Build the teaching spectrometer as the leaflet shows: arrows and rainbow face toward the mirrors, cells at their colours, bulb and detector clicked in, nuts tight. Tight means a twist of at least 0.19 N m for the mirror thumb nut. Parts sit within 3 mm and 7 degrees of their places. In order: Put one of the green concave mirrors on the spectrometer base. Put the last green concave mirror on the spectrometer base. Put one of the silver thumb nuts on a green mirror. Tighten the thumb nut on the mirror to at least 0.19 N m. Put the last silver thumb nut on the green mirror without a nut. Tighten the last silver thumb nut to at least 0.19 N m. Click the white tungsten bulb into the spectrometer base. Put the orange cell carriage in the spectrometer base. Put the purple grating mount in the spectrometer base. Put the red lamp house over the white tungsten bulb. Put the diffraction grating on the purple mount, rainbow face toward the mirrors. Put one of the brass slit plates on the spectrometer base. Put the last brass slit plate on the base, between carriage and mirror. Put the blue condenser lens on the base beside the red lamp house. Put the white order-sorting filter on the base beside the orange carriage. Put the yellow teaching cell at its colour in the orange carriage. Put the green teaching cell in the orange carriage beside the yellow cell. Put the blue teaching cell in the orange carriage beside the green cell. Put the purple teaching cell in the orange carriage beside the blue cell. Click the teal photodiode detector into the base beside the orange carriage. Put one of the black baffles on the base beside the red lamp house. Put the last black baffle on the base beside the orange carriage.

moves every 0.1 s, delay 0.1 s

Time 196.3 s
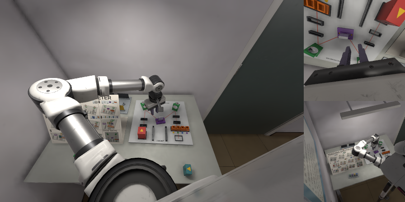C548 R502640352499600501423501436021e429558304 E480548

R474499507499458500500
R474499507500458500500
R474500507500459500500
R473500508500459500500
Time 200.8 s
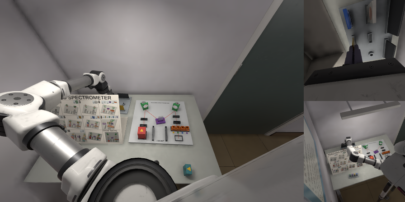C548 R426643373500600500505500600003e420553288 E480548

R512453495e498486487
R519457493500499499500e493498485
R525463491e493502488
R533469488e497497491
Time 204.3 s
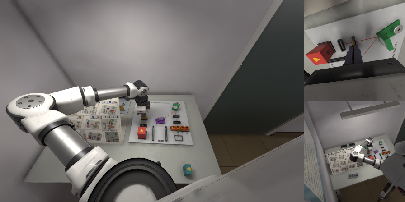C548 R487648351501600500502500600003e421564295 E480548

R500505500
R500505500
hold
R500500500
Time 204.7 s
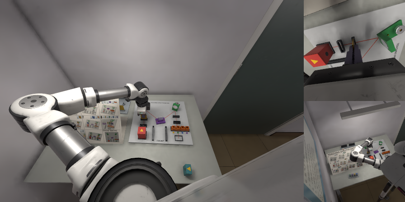C548 R487650351501600500502500600003e421564296 E480548

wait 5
R499500500500500500511
hold
hold
hold
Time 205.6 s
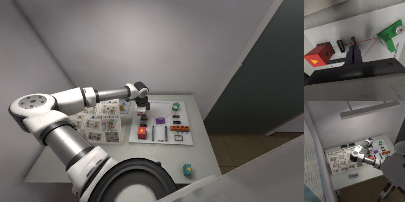C548 R487650351501600500502500600003e421564296 E480548

hold
hold
R500498500
R500492500
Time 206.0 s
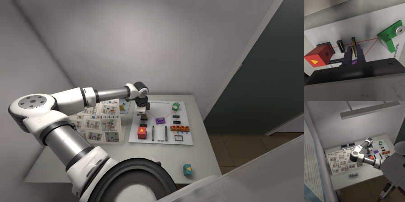C548 R486649351501600500502500600014e421564295 E480548

R500486500
R501484500
R500487500
R500493500
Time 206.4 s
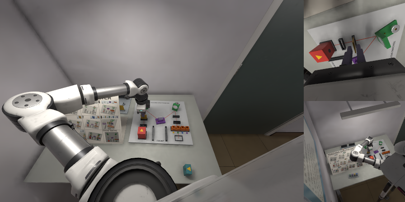C548 R487643351501600500502500600014e421561294 E480548

hold
hold
hold
Re503492501
Re507479502
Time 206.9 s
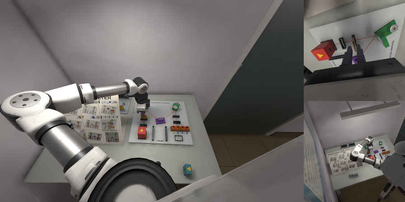C548 R487643351501600500502500600014e421559294 E480548

Re511471503
Re513469503
Re515470503
Re511479502
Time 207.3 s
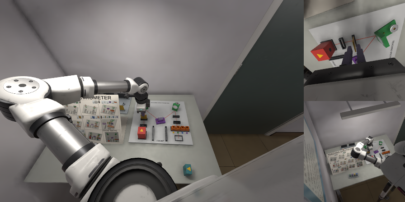C548 R487643351501600500502500600014e427546296 E480548

hold
hold
hold
R495493503500500500507e495505496
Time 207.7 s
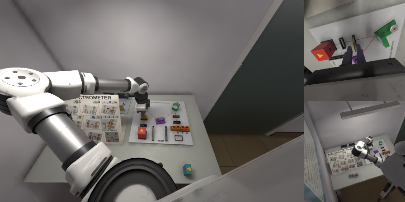C548 R487643351501600500502500600014e428544296 E480548

R488487506e488513491
R476489512500501500500e481524487
R464494518e483522487
R456498523e489515490
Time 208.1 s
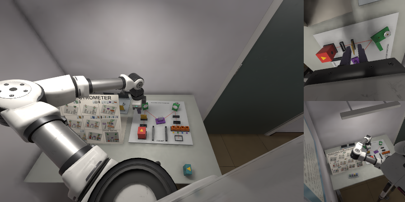C548 R477639356501600500503500600021e421552291 E480548

R452499525500501501500
R450501525
R450501525500501501500
R456505522
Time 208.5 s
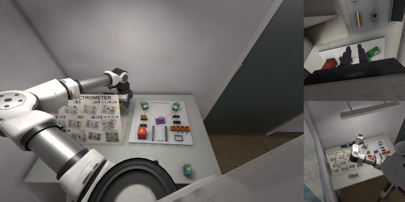C548 R455638367500600500505500600021e419556289 E480548

R465509518500501500500
R478512512
R489512506
R496508502
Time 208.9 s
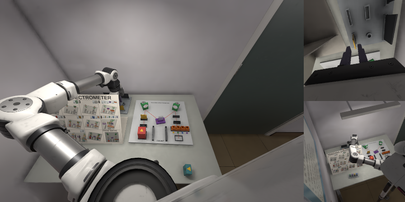C548 R445643372501600500505500600021e418561290 E480548

R498504501
hold
hold
hold
R501507499
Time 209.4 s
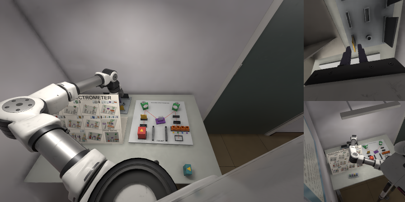C548 R444644373500600500505500600021e418561290 E480548

R502514498
R502516498
R501514499500500500479
R500508500
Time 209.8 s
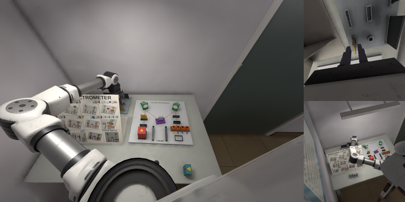C548 R445649372500600500505500600021e418564291 E480548

R500503500
hold
hold
hold
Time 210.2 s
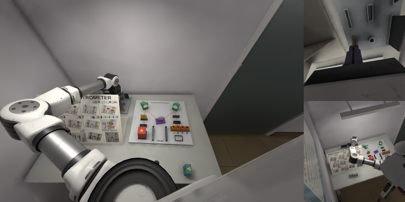C548 R445651372500600500505500600003e418565291 E480548

R500499500
R500492500
R502485500
R508480499
R517479497
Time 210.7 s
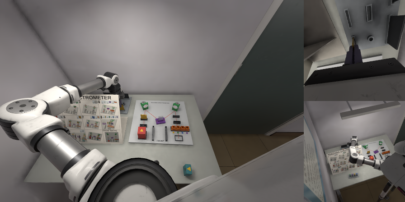C548 R445647372500600500505500600003e418561290 E480548

R534483495
R550490493500499500500
R559494491
R561496490
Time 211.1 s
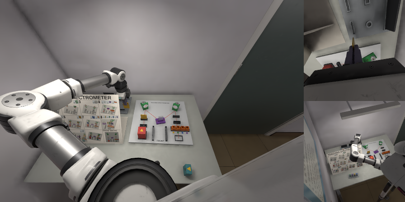C548 R462640369500600500504500600003e422556295 E480548

R561497490
R561498490500500500500
R561498490500499500500
R561497490
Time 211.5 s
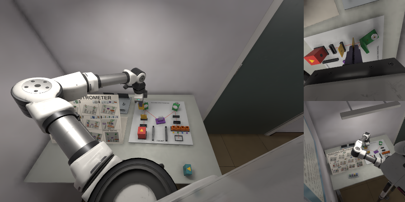C548 R489639365500600500504500600003e431553305 E480548

R562497490e528501528
R562498490500500500500
R561498491
R560498491500499500500
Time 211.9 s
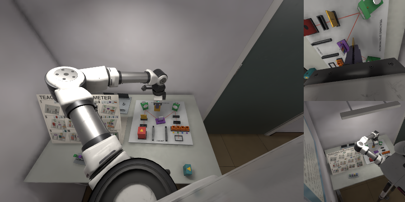C548 R516639361499600500503500600003e445553318 E480548

R558501491
R552505491
R535509494
R518511497
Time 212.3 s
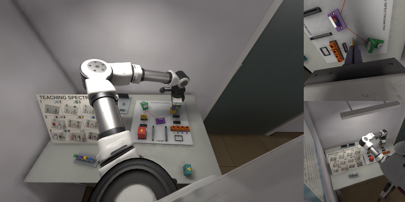C548 R539640358499600500502500600003e461555327 E480548

R507509499
R503505500
R501501500
hold
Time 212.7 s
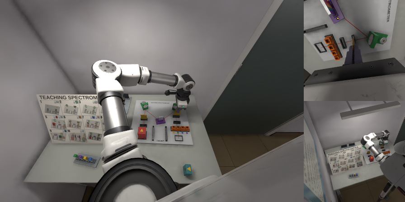C548 R543643357499600500502500600003e463557328 E480548

hold
hold
R500500500
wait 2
R500501500
R499503499501500499500
R499505499
